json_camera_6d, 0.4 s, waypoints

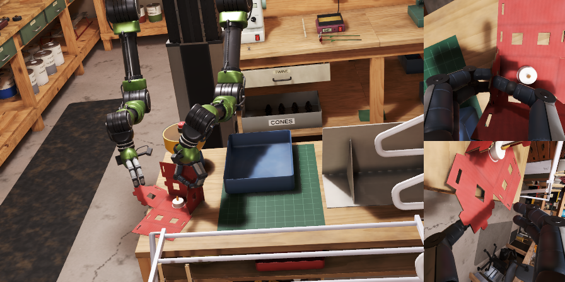R -247 156 1919, 35 85 -40, 8 -46 -89, 60, tips 0 -40 145, 12 38 147, -12 38 147. L -66 155 1822, 13 99 10, -83 5 55, 0, tips 0 5 128, 12 -10 127, -12 -7 130. Base. Camera 1078, -13 -87 -48
{"right": {"position": [-0.247, 0.156, 1.919], "rotation": [0.933, -0.276, 0.232, 0.085, -0.458, -0.885], "gripper": 0.060, "thumb": [0.000, -0.040, 0.145], "index": [0.012, 0.038, 0.147], "middle": [-0.012, 0.038, 0.147]}, "left": {"position": [-0.066, 0.155, 1.822], "rotation": [-0.540, 0.156, -0.827, -0.832, 0.050, 0.553], "gripper": 0.000, "thumb": [0.000, 0.005, 0.128], "index": [0.012, -0.010, 0.127], "middle": [-0.012, -0.007, 0.130]}, "base": [0.000, 0.000, 0.000]}

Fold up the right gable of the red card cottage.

{"right": {"position": [-0.229, 0.118, 1.886], "rotation": [0.933, -0.273, 0.234, 0.083, -0.469, -0.879], "gripper": 0.060, "thumb": [0.000, -0.039, 0.145], "index": [0.012, 0.038, 0.147], "middle": [-0.012, 0.038, 0.147]}, "left": {"position": [-0.065, 0.159, 1.824], "rotation": [-0.541, 0.158, -0.826, -0.830, 0.053, 0.555], "gripper": 0.000, "thumb": [0.000, -0.004, 0.123], "index": [0.012, -0.001, 0.121], "middle": [-0.012, 0.006, 0.121]}, "base": [0.000, 0.000, 0.000]}
